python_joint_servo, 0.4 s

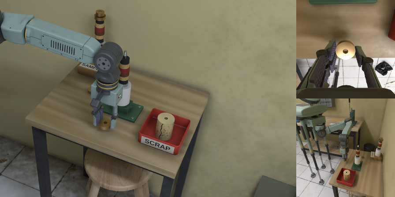R joints -46 106 88 117 75 85 95, 643 -105 61, 0 0 -100, 25 -97 0, 40. Torso joints 560. Camera -56 -686 920, 66 41 -64, 59 -80 10
arm.servo_j([-0.800, 1.848, 1.528, 2.042, 1.306, 1.482, 1.657])
arm.gripper.move(0.040)
torso.move(0.560)

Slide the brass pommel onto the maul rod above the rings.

arm.servo_j([-0.804, 1.943, 1.358, 1.924, 1.151, 1.626, 1.755])
arm.gripper.move(0.001)
